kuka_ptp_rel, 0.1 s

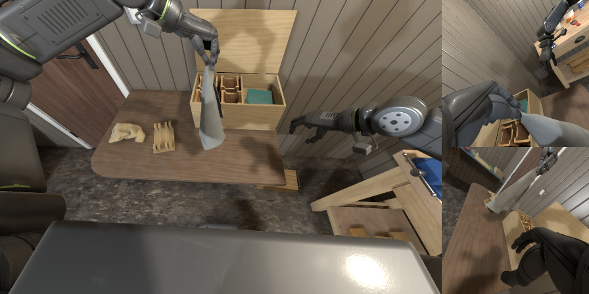R joints 95 87 -99 130 98 -42 -16, 417 -236 237, 11 12 -99, 59 79 16, 42, tips 13 12 104, 20 66 105, 6 67 105, -8 34 55, -18 33 50. L joints 102 44 -79 103 107 -60 -6, 501 50 407, 8 -16 -98, -38 91 -18, 0, tips 10 -37 105, 19 -42 105, 4 -43 107, -9 -36 47, -18 -35 43. Torso joints 757. Base. Head 3 57. Camera 123 3 613, 54 3 -84, 5 -100 0

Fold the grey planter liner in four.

R: PTP_REL {A1 -0.26, A2 -0.03, A3 -0.20, A4 0.66, A5 -2.19, A6 1.14, A7 2.50}
R: GRIP(42.2)
L: PTP_REL {A1 -0.26, A2 -0.56, A3 0.29, A4 -1.07, A5 1.82, A6 -0.98, A7 -3.02}
